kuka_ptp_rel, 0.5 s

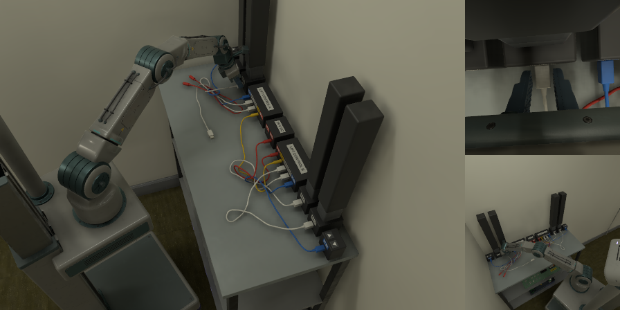R joints -23 62 -2 56 -19 45 52, 776 226 43, 38 -13 -92, -31 -95 0, 25. Torso joints 545. Base. Camera -1 -788 1168, 37 50 -78, 81 -59 0

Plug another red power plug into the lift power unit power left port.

PTP_REL {A1 8.20, A2 -8.55, A3 14.30, A4 11.53, A5 -1.23, A6 -6.29, A7 -29.95}
GRIP(34.7)
